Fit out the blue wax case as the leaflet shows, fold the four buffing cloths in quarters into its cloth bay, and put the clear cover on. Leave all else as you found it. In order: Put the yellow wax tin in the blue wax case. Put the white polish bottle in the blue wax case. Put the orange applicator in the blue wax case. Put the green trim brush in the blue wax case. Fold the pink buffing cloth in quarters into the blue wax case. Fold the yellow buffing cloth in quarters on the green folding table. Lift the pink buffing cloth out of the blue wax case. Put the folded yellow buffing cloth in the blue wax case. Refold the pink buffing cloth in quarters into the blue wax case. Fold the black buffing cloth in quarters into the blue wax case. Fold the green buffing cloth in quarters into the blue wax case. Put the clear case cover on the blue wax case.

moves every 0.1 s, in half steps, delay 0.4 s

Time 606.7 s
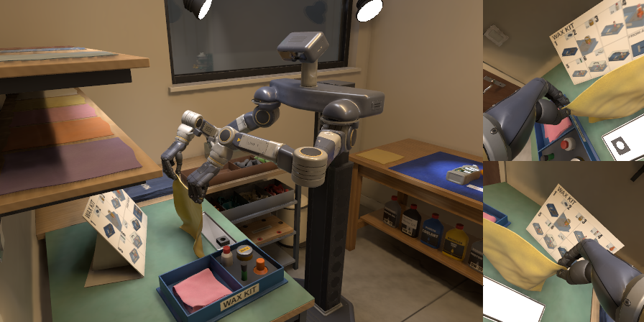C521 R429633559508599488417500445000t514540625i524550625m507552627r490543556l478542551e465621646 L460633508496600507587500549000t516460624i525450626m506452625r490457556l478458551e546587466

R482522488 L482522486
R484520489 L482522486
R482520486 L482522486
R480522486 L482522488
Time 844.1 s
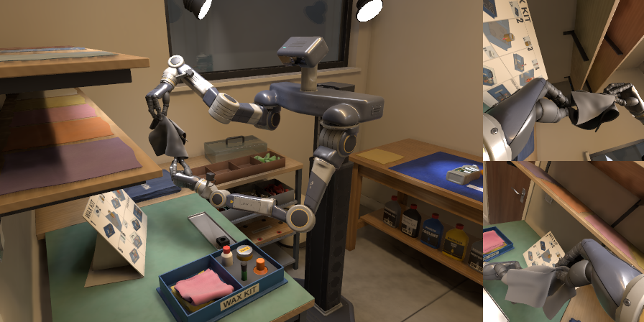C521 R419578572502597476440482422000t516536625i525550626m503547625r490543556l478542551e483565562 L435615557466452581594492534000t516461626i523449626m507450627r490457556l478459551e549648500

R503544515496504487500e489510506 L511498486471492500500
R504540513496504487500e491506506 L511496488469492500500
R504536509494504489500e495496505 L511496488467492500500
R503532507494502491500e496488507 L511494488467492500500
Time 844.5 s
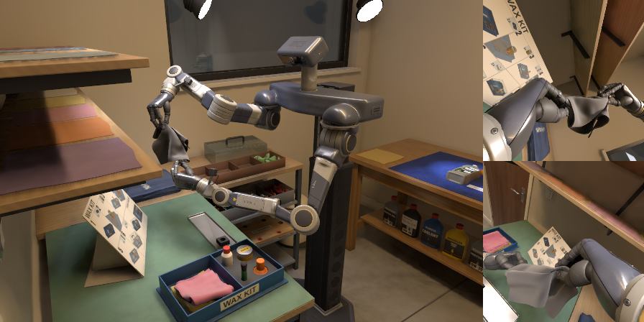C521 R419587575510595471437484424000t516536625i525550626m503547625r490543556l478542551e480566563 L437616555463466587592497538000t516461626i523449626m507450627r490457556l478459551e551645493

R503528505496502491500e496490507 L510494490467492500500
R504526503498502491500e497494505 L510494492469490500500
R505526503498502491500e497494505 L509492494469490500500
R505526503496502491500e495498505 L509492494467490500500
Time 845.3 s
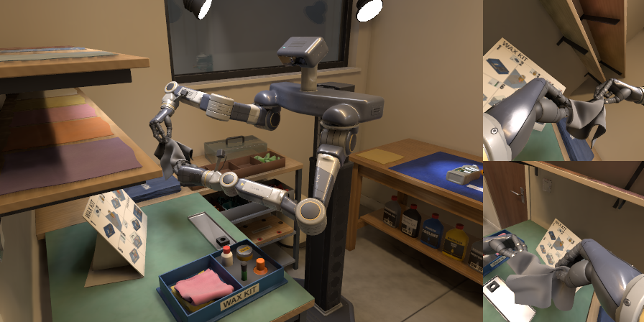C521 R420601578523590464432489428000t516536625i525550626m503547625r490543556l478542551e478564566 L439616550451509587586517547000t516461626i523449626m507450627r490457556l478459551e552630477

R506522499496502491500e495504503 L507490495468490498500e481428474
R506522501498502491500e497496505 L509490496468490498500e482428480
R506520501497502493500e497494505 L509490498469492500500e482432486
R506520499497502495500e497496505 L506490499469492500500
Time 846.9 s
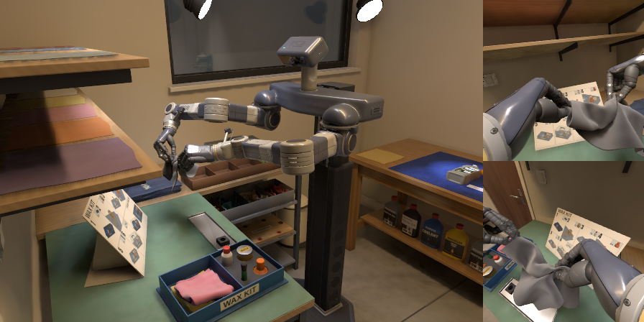C521 R424620575540580454426498433000t516536625i525550626m503547625r490543556l478542551e475567568 L443612543435571528576557532000t516461626i523449626m507451627r490457556l478459551e538578472

R509512494499502496500 L507490493469494494500
R512512490497500495500 L508488491469496492500e492474521
R513514488497500495500 L511486488469496490500e496484511
R516516483 L511486484470498486500e501490504
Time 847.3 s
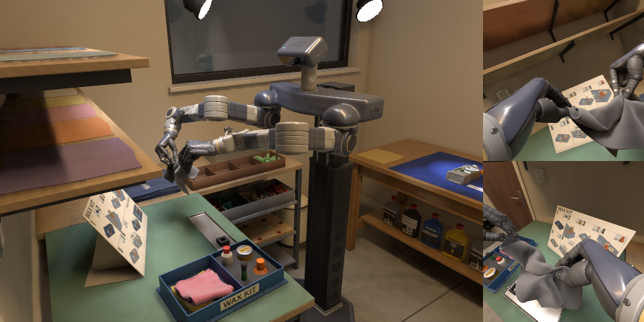C521 R426623574543577452425500434000t516536625i525550626m503547625r490543556l478542551e475566568 L444610541436577506576561522000t516461626i523449626m507451627r490457556l478459551e535567478

R521518476500502498500 L510484480476502479500e511492494
R526518471 L511482474485504475500e519494485
R527516467 L512478470495506473500e527500475
R527516465500498502500 L512478470504510470500e528510473
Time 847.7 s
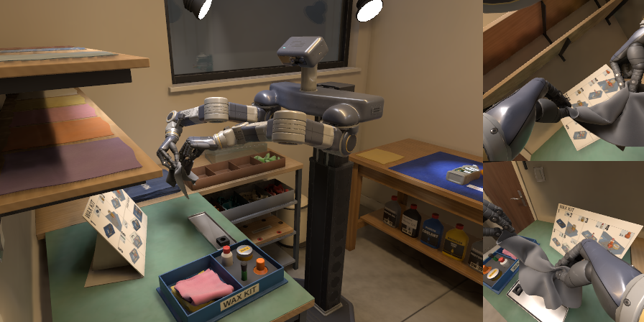C521 R428626572545575451425502434000t516536625i525550626m503547625r490543556l478542551e476568567 L446608538443581486580559510000t516461626i523449626m507451627r490457556l478459551e534562481

R527514465501498504500 L510478469508510471500e524520472
R525510464 L509478473512510472500e515528476
R526508462502500502500 L509480473512510470500e508532481
R526506460 L509480473512510472500e506520489
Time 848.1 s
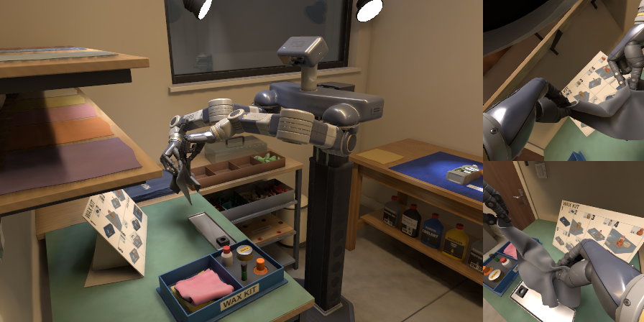C521 R434631564545575451425502434000t516536625i525550626m503547625r490543556l478542551e481569562 L449604531463592485592538503000t516461626i523449626m507451627r490457556l478459551e539562476

R526504460500500502500 L509482473511510474500e505506495
R525502464 L509482475509510475500e498504500
R520500471500500502500 L508484481506508481500e493502503
R514498480 L506490491502504488500
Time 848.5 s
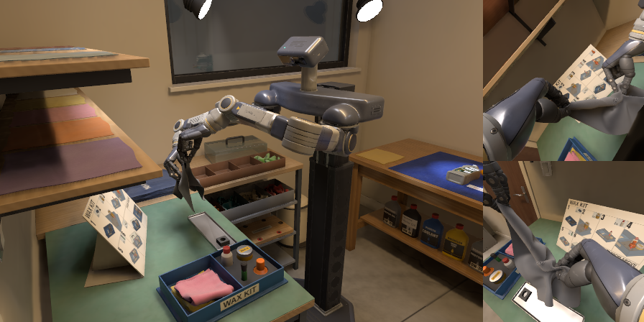C521 R439633555544576452425501434000t516536625i525550626m503547625r490543556l478542551e489568557 L451600525482598496598518498000t516461626i523449626m507451627r490457556l478459551e542567472

R508498491 L503494496
L502498500498500498500
hold
L502500502500500500500
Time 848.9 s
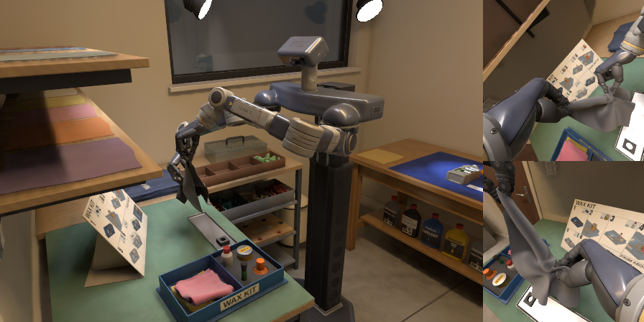C521 R443633549543576452425500434000t516536625i525550626m503547625r490543556l478542551e496567554 L453597521494600501600506494000t516460626i523449626m507451627r490457556l478459551e542567472

hold
hold
hold
hold
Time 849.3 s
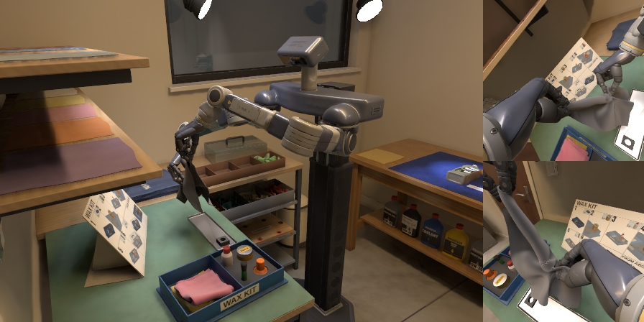C521 R443633549543576452425500434000t516536625i525550626m503547625r490543556l478542551e496567554 L453597521495600500600505494000t516460626i523449626m507451627r490457556l478459551e542567472

hold
Rt501523491i496488495m502492495
Rt500510496i498501500m502503499r500499503l501499502
Rt499491500i499516501m501518501r500499504l501499503
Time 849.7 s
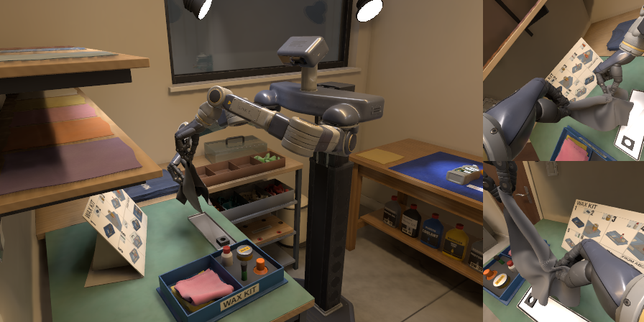C521 R443633549543576452425500434000t516536625i525550626m503547625r490543556l478542551e496567554 L453597521495600500600505494000t516460626i523449626m507451627r490457556l478459551e542567472

Rt498481500i499523501m501530502r500498508l501498505
Rt497477500i499523498m500527500r500499504
Rt499486500i499514498m500514499
Rt500495500i499505499m499503499r500500502l500500502
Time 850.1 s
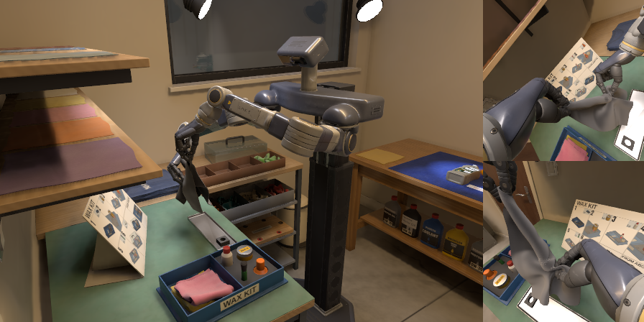C521 R443633549543576452425500434002t517537624i525555627m506552625r490542558l479541553e496567554 L453597521495600500600505494000t516460626i523449626m507451627r490457556l478459551e542567472

Rm500499500
Rt500501500r500500502l500500502
Ri500499500r500500502l500500502
hold
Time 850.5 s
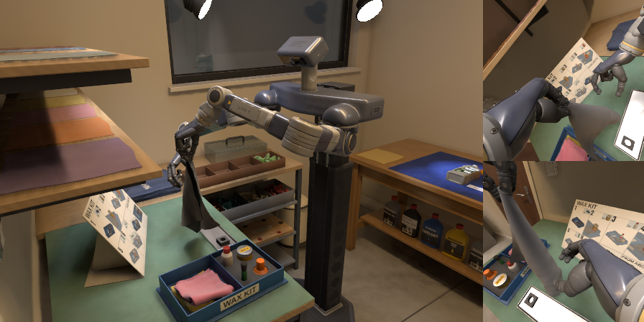C521 R443633549543576452425500434046t515516624i524577625m506577625r490541563l479540557e496567554 L453597521495600500600505494000t516460626i523449626m507451627r490457556l478459551e542567472

hold
R498498510
R492496521
R486494532
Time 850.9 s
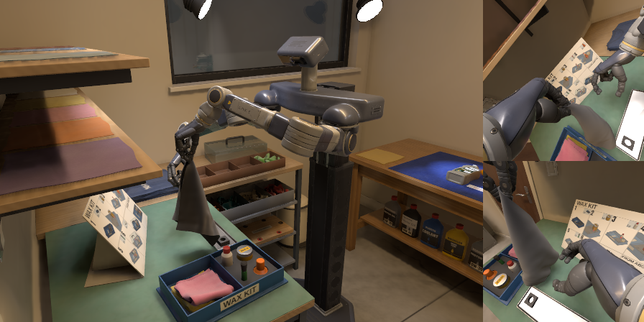C521 R443633549543576452425500434044t515517624i524576626m506577625r490541566l479540559e496567554 L453597521495600500600505494000t516460626i523449626m507451627r490457556l478459551e542567472

R482492539
R481492543
R482492541e466500520
R485492534
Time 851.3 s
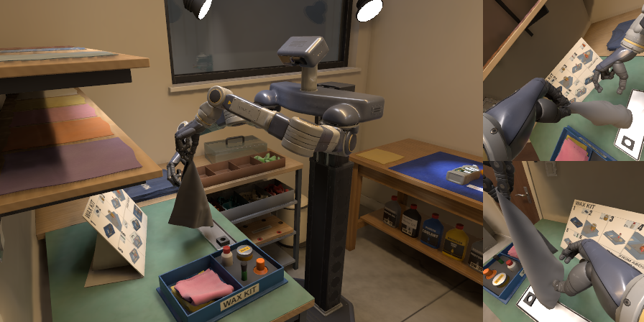C521 R440632554543576451425500434044t515517624i524576626m506577625r490541566l478540559e493568555 L453597521495600500600505494000t516460626i523449626m507451627r490457556l478459551e542567472

R491494523
R498496512
R501498504
hold
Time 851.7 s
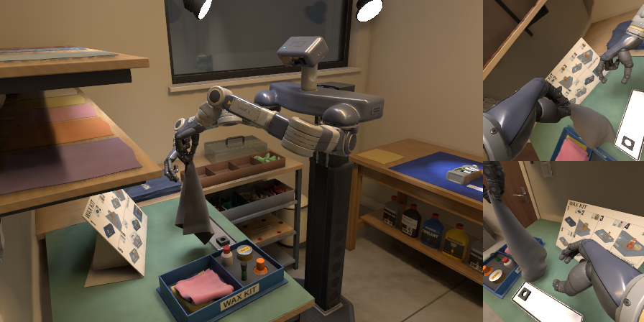C521 R437631561543576451425500434044t515517624i524576626m506577625r490541566l478540559e486568559 L452597521495600500600505494000t516460626i523449626m507451627r490457556l478459551e542567472

hold
hold
hold
hold
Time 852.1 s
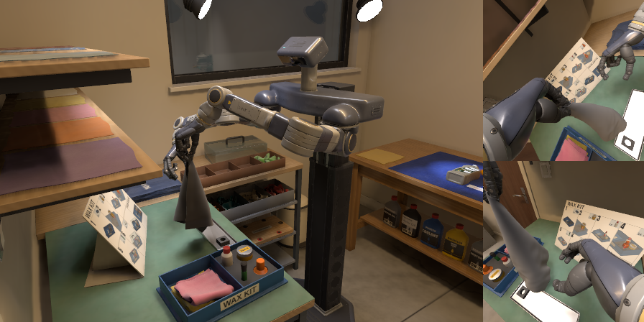C521 R436631562543576452425500434044t515517624i524576626m506577625r490541566l478540559e485568559 L453597521495600500600505494000t516460626i523449626m507451627r490457556l478459551e542567472

hold
hold
hold
hold
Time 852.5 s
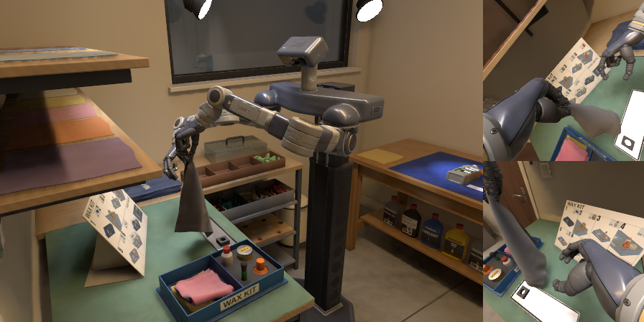C521 R436631562543576452425500434044t515517624i524576626m506577625r490541566l478540559e485568559 L453597521495600500600505494000t516460626i523449626m507451627r490457556l478459551e542567472

hold
hold
hold
hold
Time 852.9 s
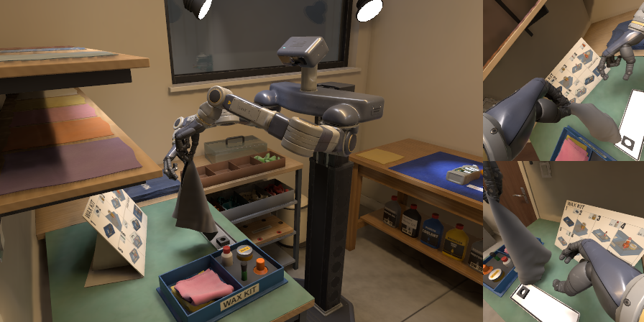C521 R436631562543576452425500434044t515517624i524576626m506577625r490541566l478540559e485568559 L453597521495600500600505494000t516460626i523449626m507451627r490457556l478459551e542567472

hold
hold
hold
hold
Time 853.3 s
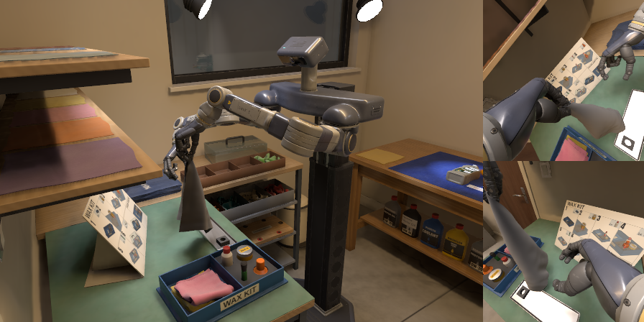C521 R436631562543576452425500434044t515517624i524576626m506577625r490541566l478540559e485568559 L453597521495600500600505494000t516460626i523449626m507451627r490457556l478459551e542567472

hold
hold
hold
hold
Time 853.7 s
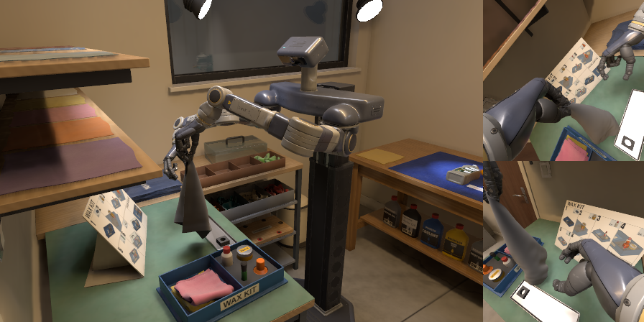C521 R436631562543576452425500434044t515517624i524576626m506577625r490541566l478540559e485568559 L453597521495600500600505494000t516460626i523449626m507451627r490457556l478459551e542567472

hold
hold
hold
hold
